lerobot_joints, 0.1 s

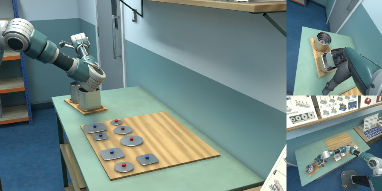R joints 29 45 -18 102 41 -87 34, 560 -287 1027, -13 10 -99, 97 -19 -15, 96, tips 16 -28 116, 24 79 129, 5 137 117, -16 78 124, -28 36 54. Torso joints 826. Base. Camera -1221 -682 1510, 95 4 -32, 3 -100 -2
{"j1.pos": 29.2, "j2.pos": 45.1, "j3.pos": -18.4, "j4.pos": 101.9, "j5.pos": 40.5, "j6.pos": -86.8, "j7.pos": 33.6, "grip.pos": 100, "thumb_x.pos": 15.6, "thumb_y.pos": -28.1, "thumb_z.pos": 115.9, "index_x.pos": 24.4, "index_y.pos": 78.9, "index_z.pos": 128.6, "middle_x.pos": 5.5, "middle_y.pos": 137.0, "middle_z.pos": 116.7, "ring_x.pos": -16.1, "ring_y.pos": 77.9, "ring_z.pos": 124.1, "little_x.pos": -27.7, "little_y.pos": 35.9, "little_z.pos": 54.1, "t1.pos": 825.9, "forward.pos": 0.0, "left.pos": 0.0, "turn_left.pos": 0.0}

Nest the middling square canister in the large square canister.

{"j1.pos": 29.3, "j2.pos": 44.6, "j3.pos": -18.7, "j4.pos": 101.6, "j5.pos": 39.7, "j6.pos": -86.1, "j7.pos": 33.7, "grip.pos": 100, "thumb_x.pos": 15.7, "thumb_y.pos": -28.1, "thumb_z.pos": 115.9, "index_x.pos": 24.9, "index_y.pos": 76.8, "index_z.pos": 128.6, "middle_x.pos": 7.4, "middle_y.pos": 146.9, "middle_z.pos": 108.7, "ring_x.pos": -15.9, "ring_y.pos": 70.7, "ring_z.pos": 123.1, "little_x.pos": -28.3, "little_y.pos": 36.1, "little_z.pos": 54.5, "t1.pos": 826.0, "forward.pos": 0.1, "left.pos": 0.0, "turn_left.pos": 0.0}
